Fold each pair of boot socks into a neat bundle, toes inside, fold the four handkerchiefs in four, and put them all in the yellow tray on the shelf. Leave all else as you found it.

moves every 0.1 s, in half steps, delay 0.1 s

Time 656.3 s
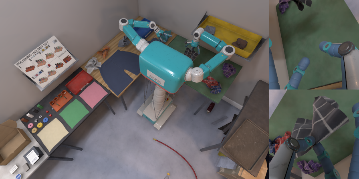C563 R626798507500600499571501571000t500493624i575500622m500506623r424500622e671749450 L564799545567565463451500413026t500520623i592500612m500481623r406500610e457756562

hold
hold
hold
hold
hold
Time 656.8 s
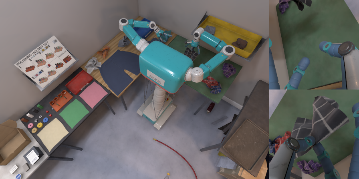C563 R626798507500600499571501571000t500493624i575500622m500506623r424500622e671749450 L564799545567565463451500413026t500520623i592500612m500481623r406500610e457756562

hold
hold
hold
R499492498502500499500
R501486497
R504474496503500496500
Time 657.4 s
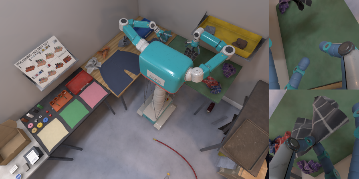C563 R626798507500600499571501571000t500493624i575500622m500506623r424500622e671749450 L564799545567565463451500413026t500520623i592500612m500481623r406500610e457756562

R509464496504498496500
R513452495504498496500
R517446494504500496500
R519442493506500495500
R520442495508498494500
